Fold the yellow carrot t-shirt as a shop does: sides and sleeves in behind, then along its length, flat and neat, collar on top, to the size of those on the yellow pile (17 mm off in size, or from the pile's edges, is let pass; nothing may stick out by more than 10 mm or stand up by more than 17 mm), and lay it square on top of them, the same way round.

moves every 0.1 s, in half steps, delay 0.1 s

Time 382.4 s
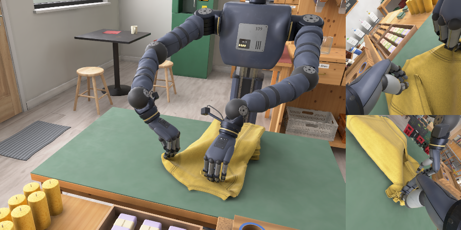C524 R499634467500600500594500467000t515550620i518559626m503555626r487549622l472551609e484565546 L534637438501600502558497582006t515463624i521442626m504443626r487442622l472440609e618572494

L494496489497500503500t500502500i500499500m500499500r500499500l500499500
L501488496497502503500
L510478499498504501500t500502500i500499500m500498500r500498500l500499500e522488486
L516462498500506500500
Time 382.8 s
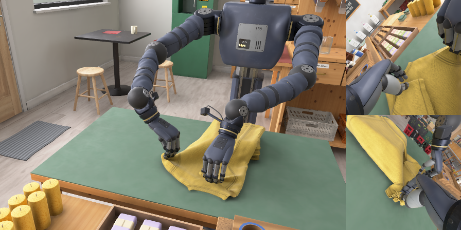C524 R499634467500600500594500467000t515550620i518559626m503555626r487549622l472551609e484565546 L533636436500600500559500581008t515464624i521442626m504442626r487442622l472439609e616571495

L523450498500506500500t500502500i500498500m500498500r500498500l501498500
L527446499500506500500
L532448499500508500500t500502500i500498500m500497500r500498500l500498500
L539456503502512499500
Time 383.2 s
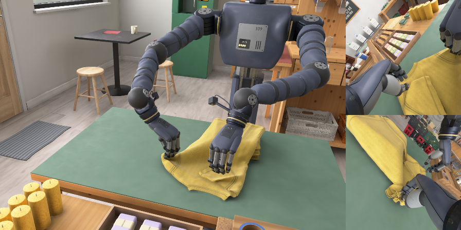C524 R499634467500600500594500467000t515550620i518559626m503555626r487549622l472551609e484565546 L538625435500600499562501578012t515467624i521440626m504440626r487439622l473437609e624567490

L549462508502518499500t500503500i500498500m500497500r500497500l500498500
L566466513500520500500t500502500i500498500l500498500
L579468519500520500500t500503500i500497500m500498500r500497500l500497500e598486489
L592472525502520499500e604484495
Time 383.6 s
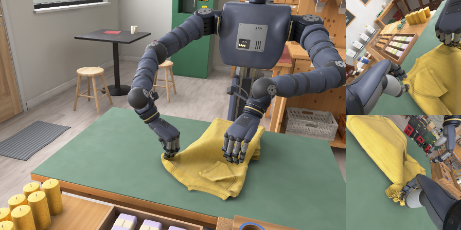C524 R499634467500600500594500467000t515550620i518559626m503555626r487549622l472551609e484565546 L550616437500600499572501569017t515469624i521437626m504437626r487436622l472435609e639565487

L592476527502518499500e603486504
L559486517502512499500
L520496508
hold
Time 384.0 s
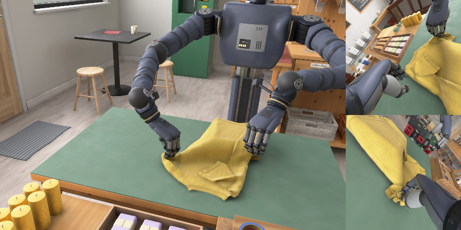C524 R499634467500600500594500467000t515550620i518559626m503555626r487549622l472551609e484565546 L566612442500600499579501561020t515471625i521436626m504436626r487435622l472433609e659562487

hold
hold
hold
L502500499
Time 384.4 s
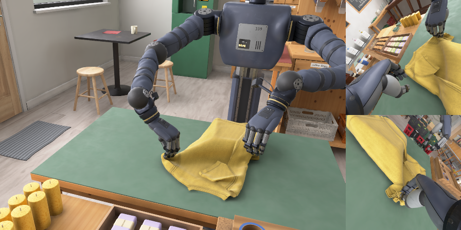C524 R499634467500600500594500467000t515550620i518559626m503555626r487549622l472551609e484565546 L565612442500600500579500561020t515471625i521436626m504436626r487435622l472433609e659562487

L502502499
hold
hold
hold
R505490496500504500500 L507492525500504500500t500501500i500499500m500499500r500499500l500499500
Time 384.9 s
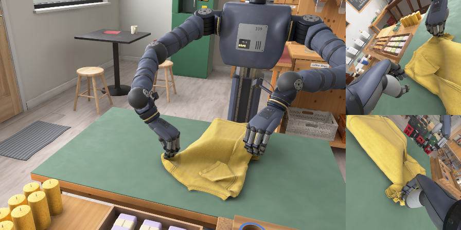C524 R499634467500600500594500467000t515550620i518559626m503555626r487549622l472551609e484565546 L565612442500600500579500561020t515471625i521436626m504436626r487435622l472433609e659562487

R511480494500508500500 L511486549500508500500t500502500i500498500m500498500r500498500l500498500
R513476493500508500500 L513486561500508500500
R513476493500508500500 L513488561500508500500t500502500i500498500m500498500r500498500l500498500
R514478493500510500500 L511488560500510500500
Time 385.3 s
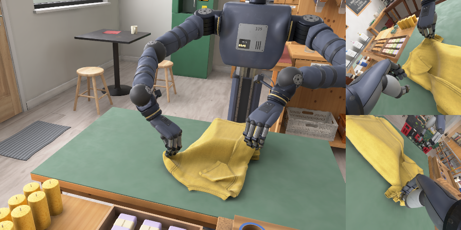C524 R501631466500600500593500463000t515550620i518559626m503555626r487549622l472551609e483564547 L567610450500600500582500558023t515472624i521434626m504434626r487433622l472432609e664562488

R514478491500510500500 L508490559500510500500t500502500i500498500m500498500r500498500l500498500
R516478490500510500500 L508492559502510499500
R516478492500510500500 L506494559502510499500t501502500i500498500m500498500r500498500l500498500
R518478491499508498500 L506494559500508500500e517496505
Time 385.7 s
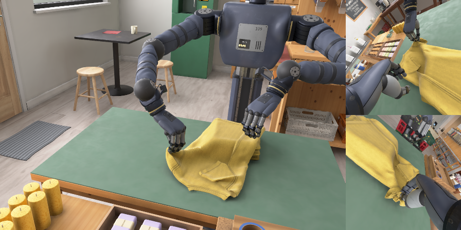C524 R504626464500600500590500456000t515550620i518559626m503555626r487549622l472551609e481562548 L569608463500600499586500552027t514474624i521432626m504432626r487431622l472430609e670562489

R518478490499510498500 L504496560500510500500t500501500e514496504
R519478489498512501500 L504498560502512499500e512500504
R520480491498514501500 L504502560502512499500e510504505
R522478490500516500500 L501502561500514500500e503504503
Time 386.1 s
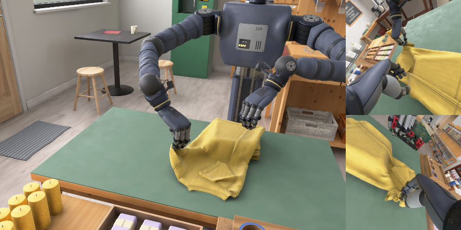C524 R507622462500600500587500450000t515550620i518559626m504555626r487549622l472551609e480560548 L570607475500600499589500546030t515475624i521431626m504431626r487430622l472428609e673562490

R524478489500518500500 L499502562500514500500
R524478489500518500500i501475489 L496502561502514499500
R523480488500516500500e497480499 L494504561502514499500
R525478487500516500500 L492506562500514500500
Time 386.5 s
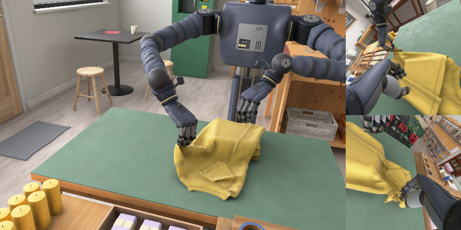C524 R513617460500600500579500439000t515550620i519559627m504555626r487549622l472551609e479557549 L570608489500600500593500536030t515475624i521431626m504431626r487430622l472428609e673563491

R528480488500516500500t503523487 L492506562500514500500
R529480487500516500500 L492508562500514500500
R528480488500516500500 L491508558500514500500
R518486491 L494506536
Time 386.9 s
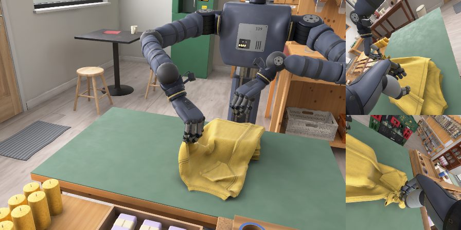C524 R519613457500600500571500430000t517550620i522559627m504554625r487549622l472551609e479553547 L569609503500600499597500526030t515475624i521431626m504431626r487430622l472428609e671566491

hold
hold
hold
hold
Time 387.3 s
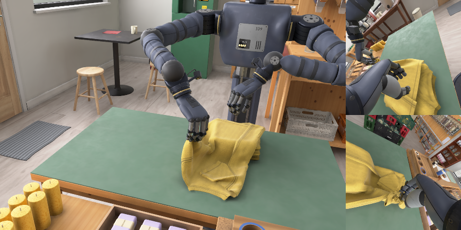C524 R521611456500600500568500427000t517550620i522559627m504554625r487549622l472551609e480552546 L568610508500600499598500522030t515475624i521431626m504431626r487430622l472428609e669568491

hold
L498498501
hold
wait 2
R511502494500510500500 L489502506501504497500
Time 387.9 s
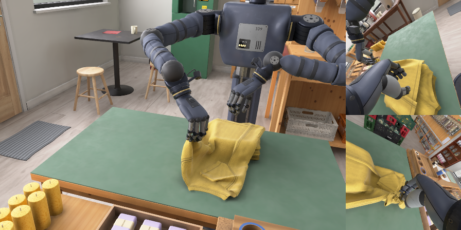C524 R521611456500600500568500427000t517550620i522559627m504554625r487549622l472551609e480552546 L568610508500600499598500522030t515475624i521431626m504431626r487430622l472428609e669568491

R519506489500516500500 L479504512502508495500
R525508487498518501500 L475504513502510493500
R523508488498520501500 L475504513500510494500
R525508487500518500500l501499500 L476504515500510494500
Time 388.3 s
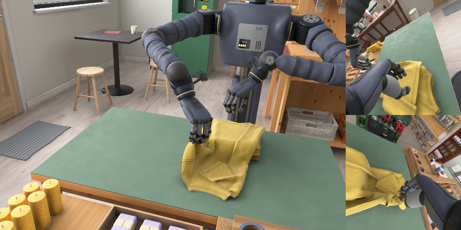C524 R524612454500600500561500421000t517550620i522559627m504554625r487549622l472551609e481552545 L564610509503600501598497517030t515475624i521431626m504431626r487430622l472428609e663568489

R525510487500518500500e514488485 L475502513501508496500t500501500i500499500m500499500l500499500
R523512488500518500500 L477502512501508496500e463492492
R524514489500518500500 L477504512502510493500t500501500r500499500l500499500
R524516489498518501500 L475504513500510494500t500501500
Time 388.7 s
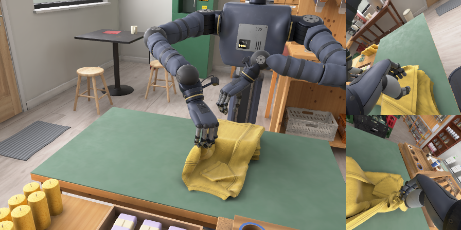C524 R529614451500600500551500414000t517550620i522559627m504554625r487549622l473550609e484550542 L559611512507600500599493512031t515476624i521430626m504430626r487430622l472428609e655567488

R522520490498518501500 L475504513500508494500t500502500i500499500m500499500r500498500l500499500
R524520489500520500500 L475504513500508494500
R523520492500518500500 L477502512501508496500t500501500
R513512495500510500500 L486502507501506497500
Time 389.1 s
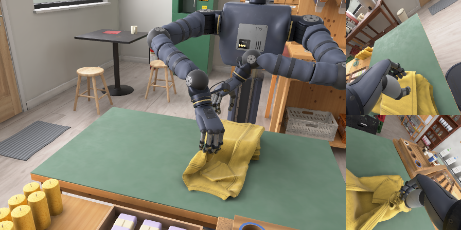C524 R534618449500600500538500408000t517550620i522559627m504554625r487549622l473550609e488550539 L554612515512599500599488505033t515477624i521429626m504429626r487428622l472427609e646566487

R504504499
hold
hold
hold
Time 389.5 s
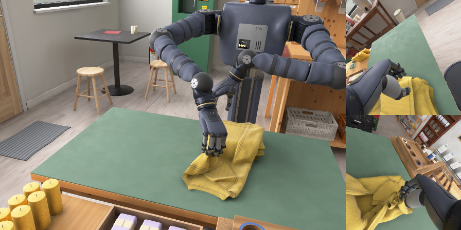C524 R536620448500600500532500405000t517550620i522559627m504554625r487549622l473550609e489551537 L552612516514599500599486501034t515478624i521429626m504429626r487428622l472427609e644566487

hold
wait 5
R498498501 L498500501499500498500r500501500
R488490502500494500500 L491500499499502492500t500502500i500498500m500498500r500499500l500498500
R476478504500486500500 L484500497499506485500t500503500i500497500m500496500r500497500l500496500
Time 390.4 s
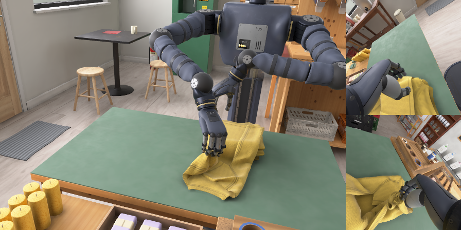C524 R536620448500600500532500405000t517550620i522559627m504554625r487549622l473550609e489551538 L552612516515599500599485501034t515478624i521429626m504429626r487428622l472427609e643566487

R468474505500482500500 L478500499498506484500t500503500i500497500
R468476505499482498500 L478500499498506482500t500503500i500497500m500497500r500497500l500497500
R472482506499482498500 L480500498498506482500t500503500i500497500m500497500r500497500l500497500
R475486507500482500500 L480500498498506484500t500503500i500497500
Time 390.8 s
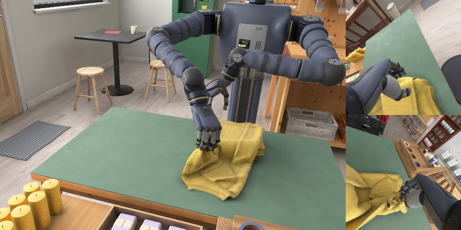C524 R530615449500600500544500410000t517550620i522559627m504554625r487549622l473550609e485550540 L548612515526596498596474497041t515481624i521425626m504425626r487425622l472423609e634563487

R475490507500482500500 L480500498498508484500t501503500i500497500m500497500r500497500l500497500
R472492506500484500500 L480500498498508482500t501503500r500497500l500497500
R474494505502486499500 L480500498498506482500t500504500i500497499m500497499r500497500l500497500
R476496504502488499500 L481500500498506484500t500503500m500497499r500497500l500497500
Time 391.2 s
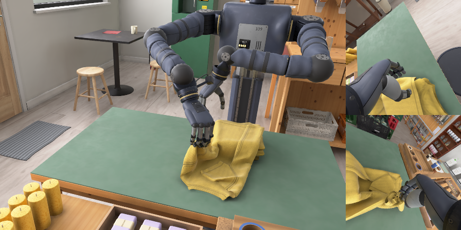C524 R524613450500600499555499416000t517550620i522559627m504554625r487549622l473550609e483551543 L544612515539592496592461493048t515484624i521422626m504422626r487421622l472419609e623560488

R476496504501488502500 L481502500498506484500t500503500i500496500m500497500r500497500l500497500
R476496504501486502500 L482502498498506484500t500503500i500496500m500497500r500496500l500497500
R477496506500486500500e497500503 L480502498498506484500t500503500m501497500l501497500
R479498505499486498500e497498503 L481502500498506484500i500498500
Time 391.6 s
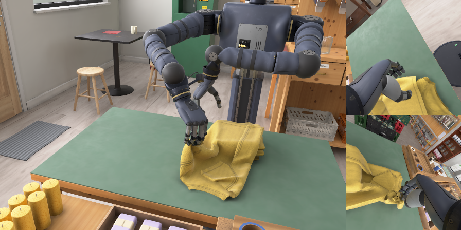C524 R520612451500600500562500421000t517550620i522559627m504554625r487549622l473550609e482553544 L541612515549587493586451489055t515488624i521418625m503418625r487418622l472415609e613558491

Re499500503 L489500500499504490500m500499500
R496500501 Lt500501500
hold
hold
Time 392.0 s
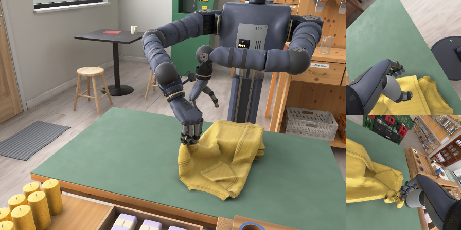C524 R516612452501600500568500427000t517550620i522559627m504554625r487549622l473550609e482553544 L538612514557582491581442487059t515490624i521416625m504416625r487416622l473413609e607556494

hold
hold
L499500503
hold
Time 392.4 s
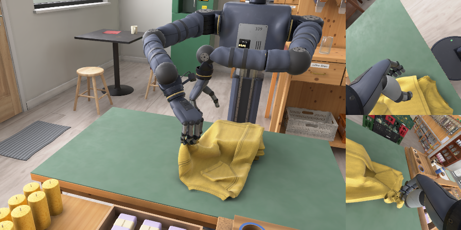C524 R516612452500600500568500426000t517550620i522559627m504554625r487549622l473550609e482553544 L539612514556582491581443487060t515490624i521416625m504416625r487416622l473413609e607556494

L500502500
hold
L500500500
hold
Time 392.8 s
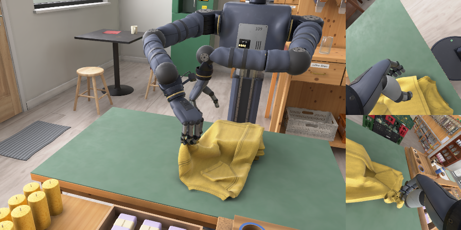C524 R516612452500600500568500426000t517550620i522559627m504554625r487549622l473550609e482553544 L538613514556582491581443487060t515490624i521416625m504416625r487416622l473413609e607556494

L497506499499502496500t500503500i500498500m500497500r500497500l500498500
R497498499 L490516497499504490500
R493500498500498500500 L487526498498504488500t500505500i500495500m500495500r500495500l500497499
R492500496 L488528496497504486500
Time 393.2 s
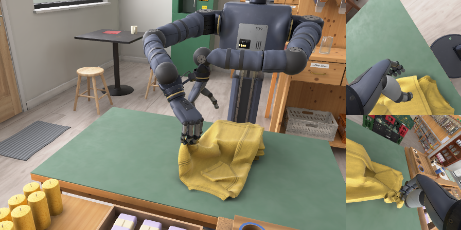C524 R516612452500600500568500427000t517550620i522559627m504554625r487549622l473550609e482553544 L537615514560579489578439486065t515493624i521414625m504413625r487413622l473410609e604557495

R495500498500498500500 L490528495497504486500t500505500i500495500m500495500r500495500l500496499
R497498497 L494528496498504488500t500503500m500497500
R495500498 L497528499497504491500t500503500m500497500l499495498
R495500498500498500500 L499530498i500499500
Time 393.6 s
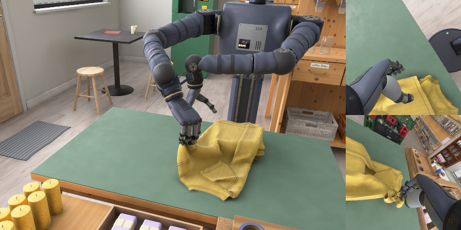C524 R515612451500600500569500428000t517550620i522559627m504554625r487549622l473550609e483553544 L536621513567573486571431485075t515498624i521408625m504408625r487408622l473407608e598558500

R495500498 L501530497t500502500i500498500r500498500e501526508
R495500498 L503528497m500499500e507536508
R495500498501498502500 L506528498t500501500i500498500m500498500l500499500e511534507
R495498498 L508530497
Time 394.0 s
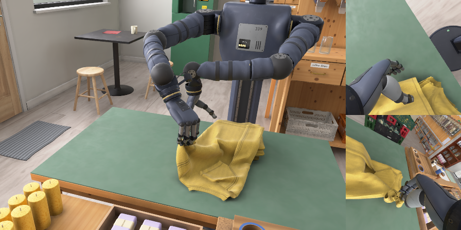C524 R513612451500600500570500428000t517550620i522559627m504554625r487549622l473550609e483553543 L536627512568572485570430485078t515500624i521407625m504407625r487406622l472405607e597564503

L508524497
R497500499
hold
hold
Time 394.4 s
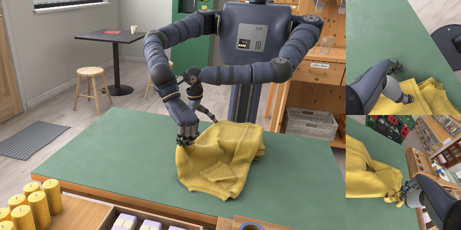C524 R512612450500600500570500429000t517550620i522559627m504554625r487549622l473550609e484553543 L537631512568572485570430485080t515500624i521406625m504405625r487406622l472404607e598567503

hold
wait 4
L495498480
L491498463
L490500459
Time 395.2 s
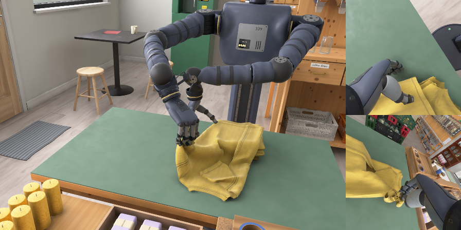C524 R513612450500600500570500429000t517550620i522559627m504554625r487549622l473550609e484553543 L536631509568572485570430485080t515500624i521406625m504405625r487406622l472404607e598567503

L494500464
L498500471
L503500478
L510500481
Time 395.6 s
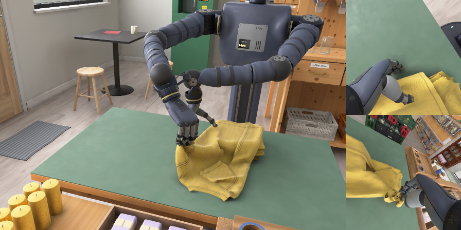C524 R512612450500600500570500429000t517550620i522559627m504554625r487549622l473550609e484553543 L535631502568572485570430485080t515500624i521406625m504405625r487406622l472404607e596566504

L522500484
L533500484
L538500482
L533498486
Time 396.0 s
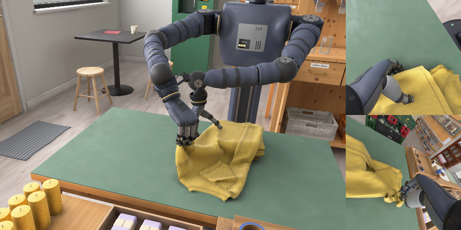C524 R512612450500600500570500429000t517550620i522559627m504554625r487549622l473550609e484553543 L541631498568572485570430485080t515500624i521406625m504405625r487406622l472404607e601566501

L524498491
L514494497
L505490502e502488493
L501482508
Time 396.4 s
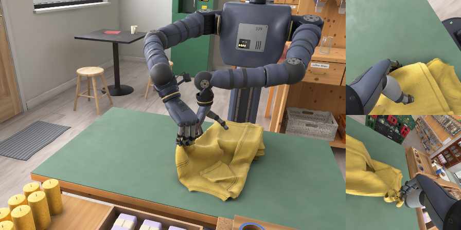C524 R512612450500600500570500429000t517550620i522559627m504554625r487549622l473550609e484553543 L545630496568572485570430485080t515500624i521406625m504405625r487406622l472404607e606566497

L501478510
L505476513
L505478513r501503500l500503501
L503482514t501493500i500504500m500502500r501505500l500505502
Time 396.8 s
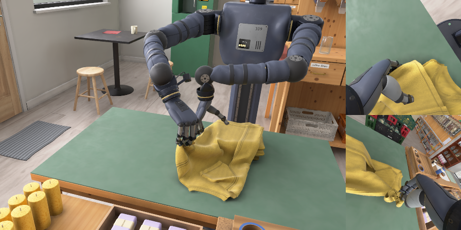C524 R512612450500600500570500429000t517550620i522559627m504554625r487549622l473550609e484553543 L546626499568572485570430485080t515500624i521406625m504405625r487406622l472405607e607564496

L501486515t500497500i500503500m500503500r500502500l500502501
L499488515t500494500i500504500r500504500l500503501
L497488516t501483500i499510501m500506500r500505500l500504501
L498490518t500497500i500504500r500503500l500502501
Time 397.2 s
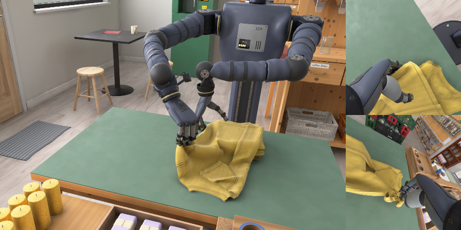C524 R512612450500600500570500429000t517550620i522559627m504554625r487549622l473550609e484553543 L546623502568572485570430485070t515494625i521410625m504408625r488411622l472410609e607563495

L498492520t500492500i500505500r500504500l500504500
L497492522t499504499i500501499m500503500r500502500l500502500
L497494522t500494499i500502500m500502500r500505500l500504500
L498498513t500504500i500499500m500502500r500500499l500499500
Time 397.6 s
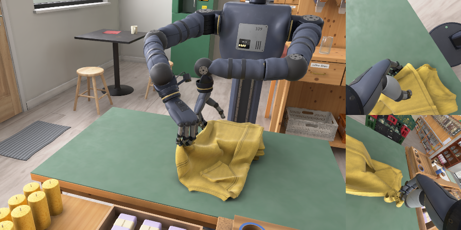C524 R512612450500600500570500429000t517550620i522559627m504554625r487549622l473550609e484553543 L545621506568572485570430485057t515487625i521416625m504413625r488415622l472414609e606562496

Li500499500
Lr500498500
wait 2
L500498500
hold
L500500500t500498500i500503500m500503500r500503500l500503500
